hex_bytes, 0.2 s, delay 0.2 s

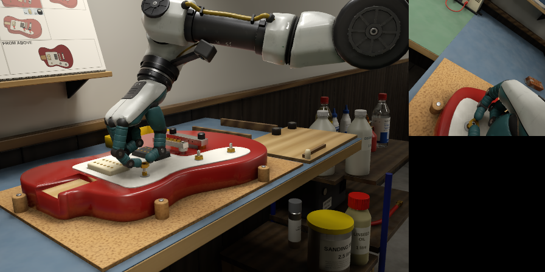R -106 190 586, 7 100 -6, -73 1 -68, 3, tips 19 33 107, 19 57 109, 6 45 63, -10 43 56, -22 42 51. Base. Camera 258, -1 24 97, 100 4 0

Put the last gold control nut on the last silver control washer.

7F0804831800800800FF1800800800800800800800800800800800800800800800800800800
